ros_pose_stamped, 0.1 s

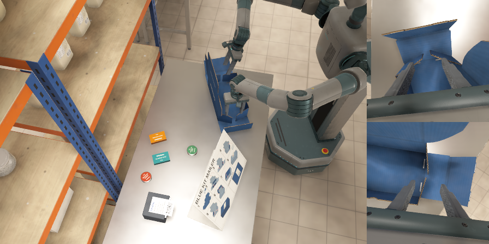R 628 -122 118, 26 4 -96, 7 -100 -3, 65. L 642 177 94, 0 0 -100, 100 3 0, 71. Base. Camera 959 1125 1626, -2 -52 -86, -99 11 -5
right_pose: {position: {x: 0.6277, y: -0.1217, z: 0.1178}, orientation: {x: -0.991, y: -0.032, z: -0.131, w: 0.017}}
right_gripper: {position: 0.0653}
left_pose: {position: {x: 0.6419, y: 0.1774, z: 0.0938}, orientation: {x: -0.697, y: -0.717, z: -0.003, w: 0.000}}
left_gripper: {position: 0.0712}
base: {forward: 0.0000, left: 0.0000, turn_left: 0.000}

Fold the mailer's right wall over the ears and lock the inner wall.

right_pose: {position: {x: 0.6458, y: -0.1778, z: 0.1299}, orientation: {x: -0.993, y: -0.032, z: -0.051, w: 0.104}}
right_gripper: {position: 0.0903}
left_pose: {position: {x: 0.6420, y: 0.1712, z: 0.0869}, orientation: {x: -0.699, y: -0.716, z: 0.002, w: 0.002}}
left_gripper: {position: 0.0675}
